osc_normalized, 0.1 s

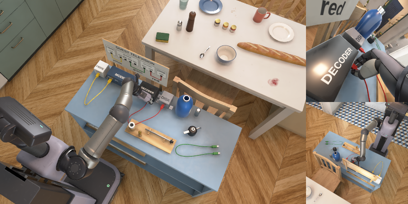R 604 -209 42, 16 -5 -99, -4 -100 4, 14, tips 7 28 103, 14 54 105, -1 55 105, -8 36 47. Base. Camera 56 -512 1352, 38 19 -91, 47 -88 1

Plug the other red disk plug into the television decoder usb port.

[0.000, 0.000, 0.000, 0.000, 0.000, 0.000, 0.48, 0.005, -0.023, 0.002, -0.001, 0.012, 0.000, 0.005, 0.012, 0.002, 0.000, -0.003, 0.006, 0.000, 0.000, 0.000]
